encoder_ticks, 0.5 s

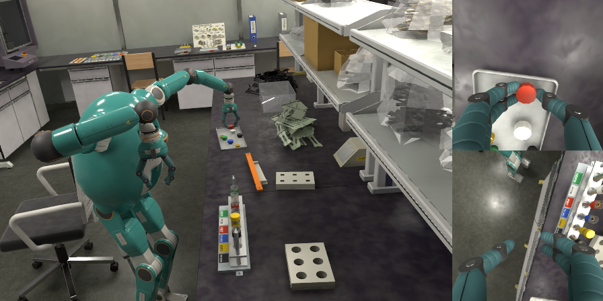R joints 81 104 -50 114 112 -100 3, 360 -398 1100, 0 0 -100, 85 53 0, 42, tips 0 -30 146, 12 29 146, -12 29 147. L joints 46 97 -88 48 -40 59 -24, 249 778 826, 0 0 -100, 88 47 0, 24, tips 0 21 146, 12 -21 147, -12 -21 147. Torso joints 470. Base. Camera 935 -1394 1702, -29 86 -42, 96 28 -8
2968,3230,1480,3340,3318,915,2079,42,0,-30,146,12,29,146,-12,29,147,2569,3156,1043,2599,1589,2722,1776,24,0,21,146,12,-21,147,-12,-21,147,470,0,0,2048

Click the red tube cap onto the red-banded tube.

2968,3231,1480,3340,3318,915,2079,42,0,-29,145,12,29,146,-12,29,147,2604,3216,1059,2641,1550,2765,1800,9,0,7,140,12,-9,143,-12,-11,143,470,0,0,2048
